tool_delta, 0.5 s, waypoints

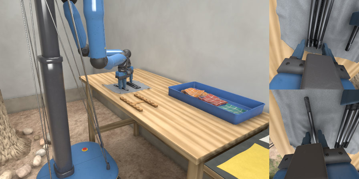R -87 462 1405, -3 100 4, 73 -1 68, 28. L -53 461 1544, 3 100 -5, -84 0 -54, 59. Base. Camera 478, 0 32 95, 100 -1 0

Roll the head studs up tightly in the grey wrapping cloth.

R500500499500500500492 L500500500500500500496 B500500500
